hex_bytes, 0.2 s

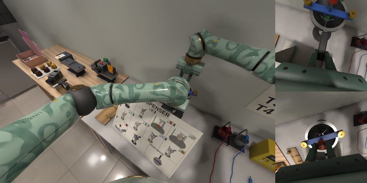R 245 398 448, -1 100 1, 81 1 -59, 28. L 165 446 314, 22 91 35, 85 0 -52, 24. Base. Head 0 47. Camera 1539, 0 73 68, 100 0 0

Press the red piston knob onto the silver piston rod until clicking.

8028047B3800800800D65800800800800800800D42800800800800800
